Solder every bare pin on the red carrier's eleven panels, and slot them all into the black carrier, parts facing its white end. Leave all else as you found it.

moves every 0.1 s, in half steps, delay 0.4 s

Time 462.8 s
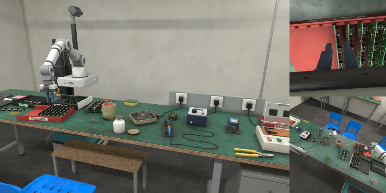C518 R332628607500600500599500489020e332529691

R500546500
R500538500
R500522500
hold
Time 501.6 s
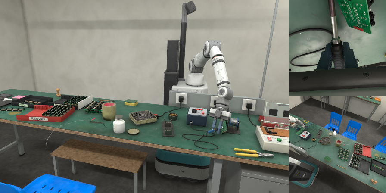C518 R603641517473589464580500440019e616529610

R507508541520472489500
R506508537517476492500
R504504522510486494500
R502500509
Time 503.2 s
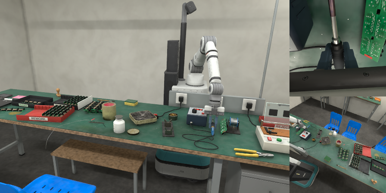C518 R604642533494598480595499470019e610522614

hold
hold
hold
hold
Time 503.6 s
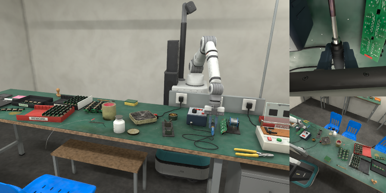C518 R604642533494598480595499470019e610522614

hold
hold
hold
hold
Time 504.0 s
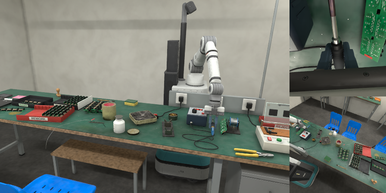C518 R604642533494598480595499470019e610522614

hold
hold
hold
hold
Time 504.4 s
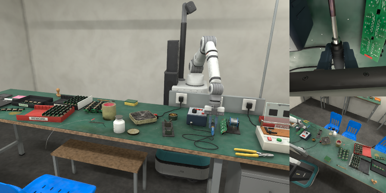C518 R604642533494598480595499470019e610522614

hold
hold
R496470493
R492438483501498502500
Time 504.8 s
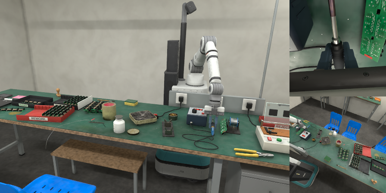C518 R604642533494598480595499470019e610522614

R484412477
R469410477499498502500
R436434484500494500500
R408464493500490500500
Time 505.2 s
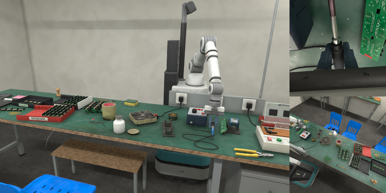C518 R604640532494598480595499470019e609522614

R393486497500488500500
R390494499498488501500
R390498501498490501500
R390500501500490500500
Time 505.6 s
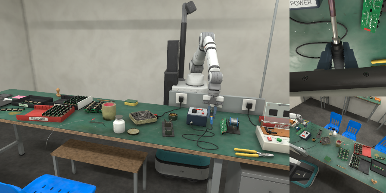C518 R597623528494598480596501472019e606516618

R391506505500488500500
R393516512499488502500
R396526517499488502500
R403534519498490501500
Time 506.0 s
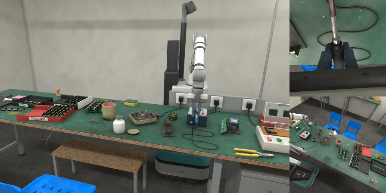C518 R573621527496598479598500481019e594518619

R423546516498492501500
R449554511500494500500
R476554504
R492548500
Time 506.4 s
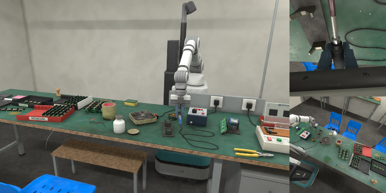C518 R551625529498598479599500490019e581524619

R500536500
R502526501
hold
R500502500
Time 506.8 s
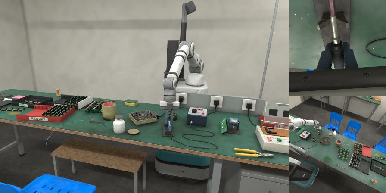C518 R539636531499598479600500494019e574532617

hold
hold
hold
hold
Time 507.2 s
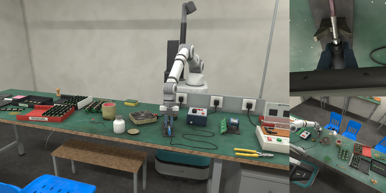C518 R539642531499598479600500494019e573536616

hold
hold
hold
hold
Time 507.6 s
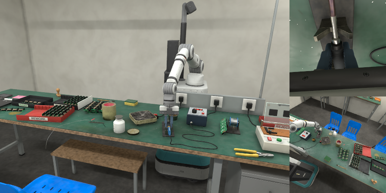C518 R539642531499598479600500494019e573536616

R500498500500500500515
R500500500
hold
hold
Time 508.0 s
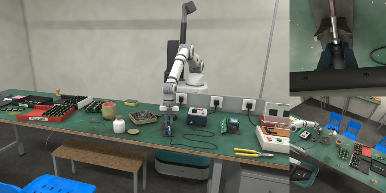C518 R539641531499598479600500494019e573536616

hold
R501480504
R501452511
R516430517499502502500
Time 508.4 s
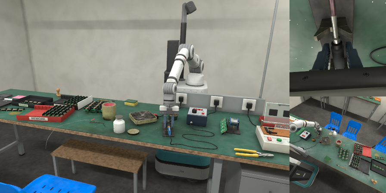C518 R539641531499598479600500494034e573536616

R540426521502502507490
R567434519506504510500
R586450518508506510500
R595464518507506512500
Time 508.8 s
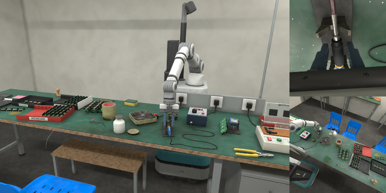C518 R539637532499598478600500494034e574532618

R597470516506506514500
R599476517508506515500
R601484518511508513500
R602492520510510515500
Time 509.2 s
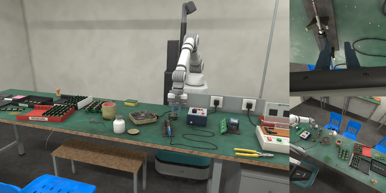C518 R551623537492598481599506491024e584518622

R602496522510510515500
R602500522510510515500
R600502521512510516500
R600502521512512516500
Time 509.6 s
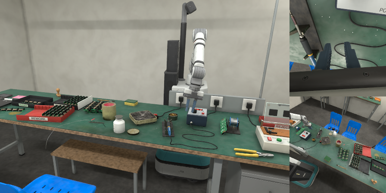C518 R572618541481597487598518487024e598510624

R602502520512512516500
R602504522512510518500
R602504522512510518500
R600504521510510515500
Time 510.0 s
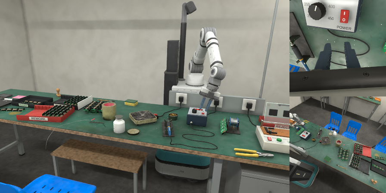C518 R594618546468595497593531482024e612509624

R600506521510510515500
R586526518513510522500
R563558511513508528500
R538574504511504528500
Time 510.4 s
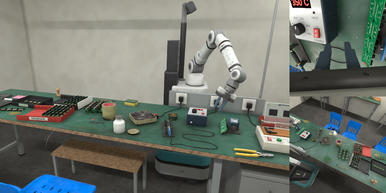C518 R615618551456589507587545477024e627513622

R518566501508500523500
R506542500504500516500
R501520498502500507500
hold
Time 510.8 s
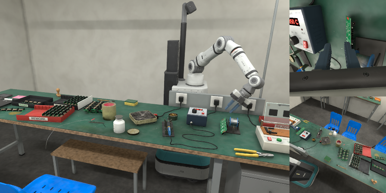C518 R633624554443580517576560476024e641525617

hold
R500498500
hold
hold
